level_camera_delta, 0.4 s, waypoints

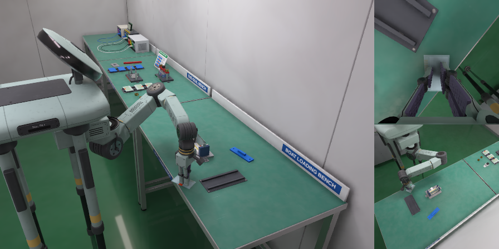R 6 851 1026, 0 100 -1, -54 0 -84, 17. Base. Camera 870, 1 49 87, 100 -1 0

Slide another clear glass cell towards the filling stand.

R470502565501450501501
